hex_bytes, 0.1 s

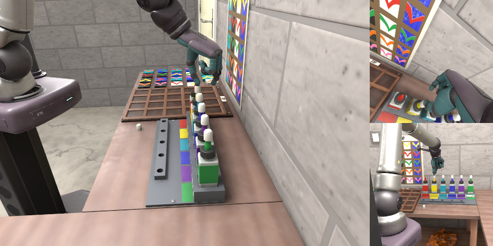R 46 211 628, 1 100 6, 100 0 -9, 14, tips 16 26 124, 15 68 125, 6 43 74, -10 40 66, -22 39 59. Base. Camera 370, -2 47 88, 100 4 0

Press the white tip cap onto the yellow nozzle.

7FC7F87FF800800800D99800800800800800800800800800800800800800800800800800800
